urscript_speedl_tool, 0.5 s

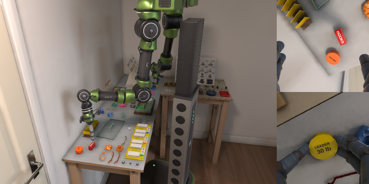R 179 875 2047, 0 100 0, -51 0 -86, 44, tips 0 -31 146, 12 29 147, -12 30 147. L -320 749 1069, -20 94 28, 55 34 -77, 126, tips 0 75 145, 12 -74 147, -12 -74 147. Base. Camera 893, 0 42 91, 100 1 0

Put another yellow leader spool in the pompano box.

speedl(in_tool([-0.002, 0.000, -0.026, 0.00, 0.00, 0.00]), a=5) # right
rq_move(200) # right
set_thumb([0.000, 0.016, -0.005]) # right
set_index([0.000, -0.013, -0.003]) # right
set_middle([0.000, -0.013, -0.002]) # right
speedl(in_tool([0.000, 0.000, 0.000, 0.00, 0.00, 0.00]), a=5) # left
rq_move(0) # left
set_thumb([0.000, 0.000, 0.000]) # left
set_index([0.000, 0.000, 0.000]) # left
set_middle([0.000, 0.000, 0.000]) # left
set_base([0.000, 0.000, 0.000])
